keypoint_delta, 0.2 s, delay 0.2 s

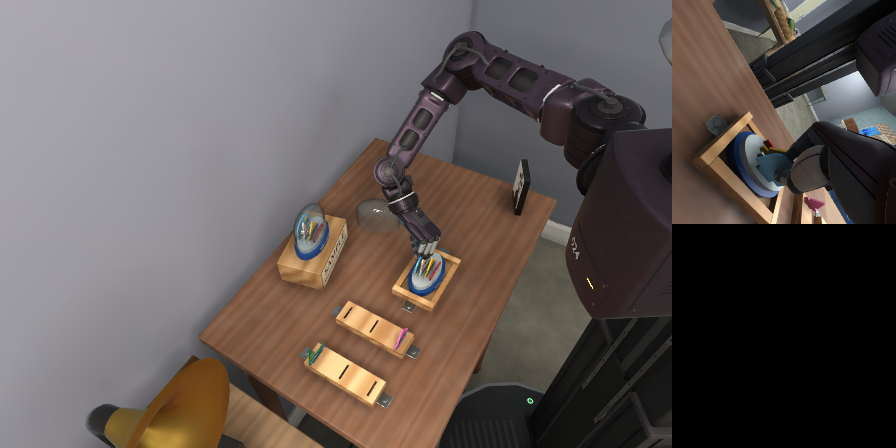R 112 837 618, -14 93 -34, 81 -9 -58, 0, tips 10 36 103, 14 45 106, 5 38 52, -9 36 47, -19 35 43. Base. Camera 901, -6 75 65, 100 9 0

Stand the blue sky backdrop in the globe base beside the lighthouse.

R499508501497500504504500499t509519491i506473486m500500501r500500500l500500500 B500500500
